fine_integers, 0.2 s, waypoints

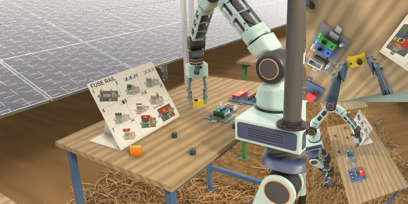R 495 -182 926, 1 0 -100, 63 78 1, 57. Base. Camera -459 1144 1491, 65 -69 -32, -74 -66 -8
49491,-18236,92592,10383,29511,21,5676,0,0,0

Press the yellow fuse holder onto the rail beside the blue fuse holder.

47998,-19185,93292,5790,30834,31,4754,-11,-2,0
